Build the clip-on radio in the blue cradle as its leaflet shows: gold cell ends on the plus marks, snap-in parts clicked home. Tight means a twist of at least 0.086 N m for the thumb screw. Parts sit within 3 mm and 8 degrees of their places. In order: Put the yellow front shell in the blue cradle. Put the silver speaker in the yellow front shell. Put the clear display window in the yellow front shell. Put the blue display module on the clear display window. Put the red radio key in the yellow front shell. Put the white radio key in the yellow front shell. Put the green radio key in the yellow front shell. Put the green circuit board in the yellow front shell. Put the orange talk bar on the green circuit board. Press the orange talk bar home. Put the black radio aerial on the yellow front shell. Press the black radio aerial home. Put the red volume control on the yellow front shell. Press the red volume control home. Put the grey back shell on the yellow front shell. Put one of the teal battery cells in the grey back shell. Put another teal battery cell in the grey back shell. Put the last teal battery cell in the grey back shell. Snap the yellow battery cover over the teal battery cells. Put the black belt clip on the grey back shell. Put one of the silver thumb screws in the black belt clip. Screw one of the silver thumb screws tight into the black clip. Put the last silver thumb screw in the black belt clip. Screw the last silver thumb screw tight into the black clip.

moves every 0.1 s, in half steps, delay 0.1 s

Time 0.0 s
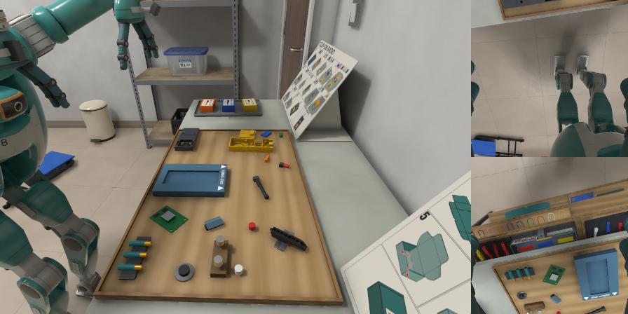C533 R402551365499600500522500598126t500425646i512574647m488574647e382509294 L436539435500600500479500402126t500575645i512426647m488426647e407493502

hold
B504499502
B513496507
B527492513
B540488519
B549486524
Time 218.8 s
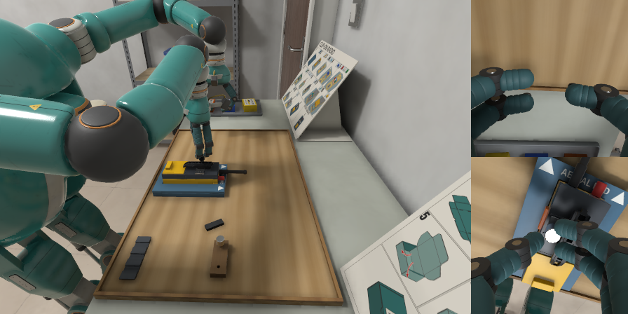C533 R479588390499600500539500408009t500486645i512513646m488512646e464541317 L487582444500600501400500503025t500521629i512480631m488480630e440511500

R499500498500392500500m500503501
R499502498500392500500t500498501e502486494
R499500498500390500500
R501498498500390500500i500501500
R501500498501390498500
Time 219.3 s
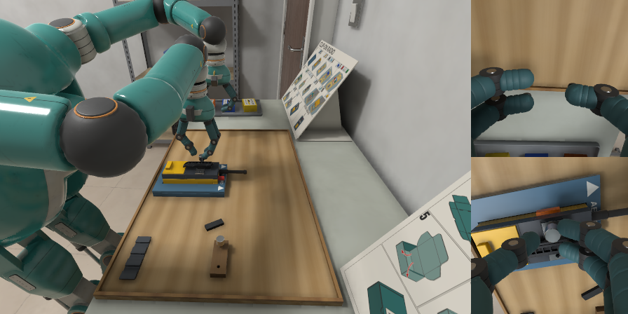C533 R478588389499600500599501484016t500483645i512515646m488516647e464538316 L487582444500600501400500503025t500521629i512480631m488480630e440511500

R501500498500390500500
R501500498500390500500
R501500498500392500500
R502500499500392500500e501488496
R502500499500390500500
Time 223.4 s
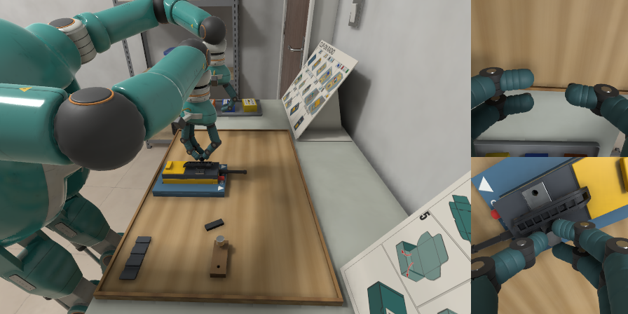C533 R480589388499600500413499550003t500490644i512510646m488510646e465535315 L487582444500600501400500503025t500521629i512480631m488480630e440511500

R496502499500610500500
R496502499500612500500e500502500
R498500499500610500500
R498500501500610500500
R498502501500610500500t500512494i500491496m500492496
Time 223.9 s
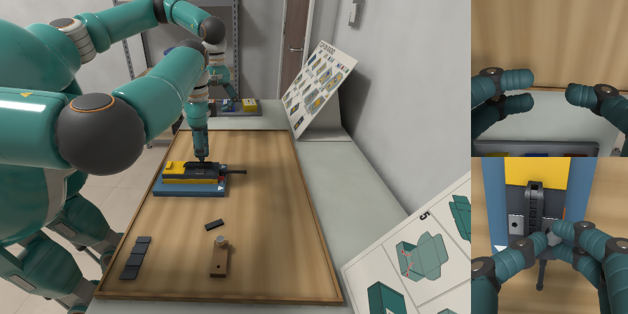C533 R479589388500600499497501600003t500490644i512510646m488509645e464537315 L487582444500600501400500503025t500521629i512480631m488480630e440511500

R498502501502612501500t500510495i500493497m500493497
R499500502502612501500t500512494i500491496m500492497e500506500
R499500502500610500500t500514493i500490495m500490496
R499500502500608500500i500489495
R499500502500610500500
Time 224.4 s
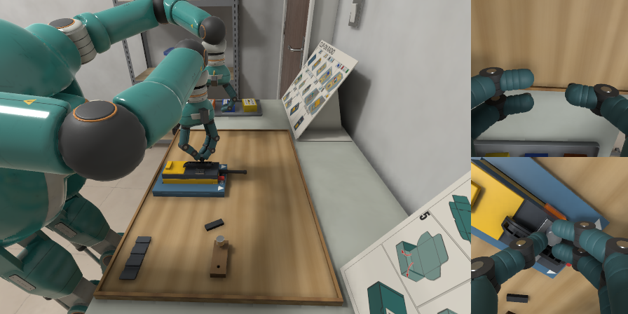C533 R478589388499600500585501553003t500490644i512510646m488509645e464539315 L487582444500600501400500503025t500521629i512480631m488480630e440511500

R501502502500610500500
R501502502500610500500e499506504
R501500502500610500500
R503502503500612500500
R504502501500612500500t500513494i500491497m500491497e502490501
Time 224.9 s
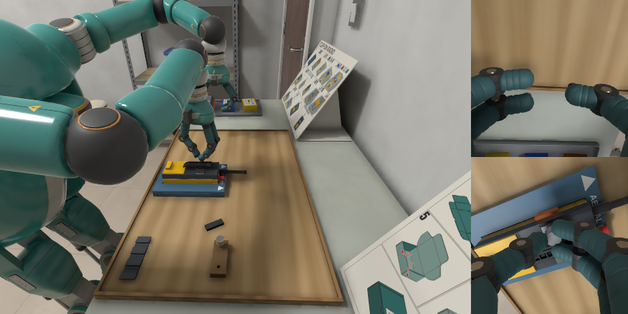C533 R478589389499600500590501456002t500490644i512510645m488509645e464541316 L487582444500600501400500503025t500521629i512480631m488480630e440511500

R504500501500612500500t500515493i500489496m500490496e502480499
R504500501500610500500
R504502499500604500500t500513494i500491496m500491496
R502502499500566500500t500509496i500494497m500494498
R501502498498524499500t500506498i500496499m500497499
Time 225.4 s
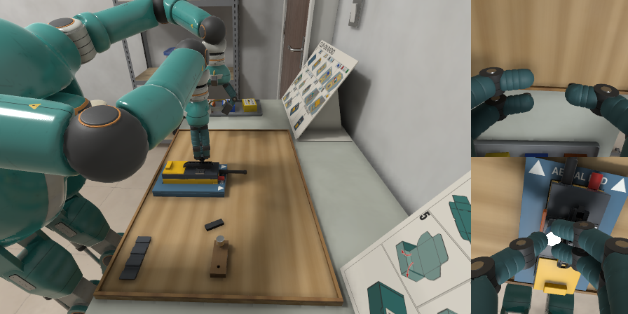C533 R479589390499600500515500401002t500490645i512510646m488509645e464541317 L487582444500600501400500503025t500521629i512480631m488480630e440510500

hold
R501502498500500500500
Rt500507497i500496498
R500498500500496500500t500504498i500498499m500499499
R500494500500490500500t500498500i500503500m500504501
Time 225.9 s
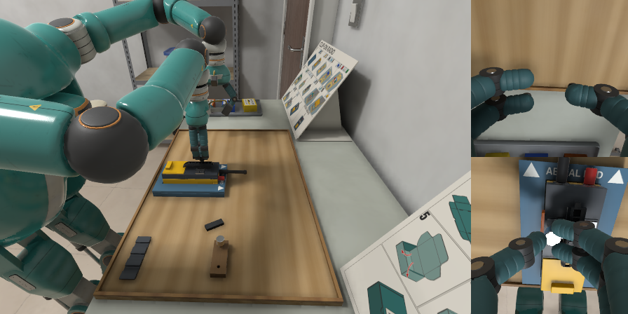C533 R479589390499600500510500400003t500489645i512510646m488509646e464541317 L487582444500600501400500503025t500521629i512480631m488480630e440511500

R500492500500478500500t500494500i500506500m500507501
R498492499500462500500t500493500m500507501
R498496499500432500500
R498498499500404500500t500498500m500502500e503486497
R498500499500392500500
